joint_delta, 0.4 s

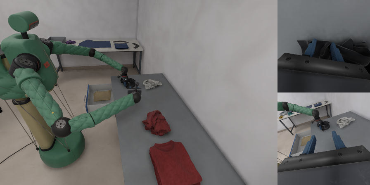R joints 55 54 -53 86 140 -59 105, 873 -284 1126, 15 96 -24, 99 -15 0, 50. L joints 66 40 -84 81 72 -77 48, 865 255 821, 0 0 -100, -10 100 0, 44. Torso joints 783. Base. Camera 655 -1284 1814, 21 78 -58, 97 -22 5

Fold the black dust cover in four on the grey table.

L499499500498500500500460 B500500500
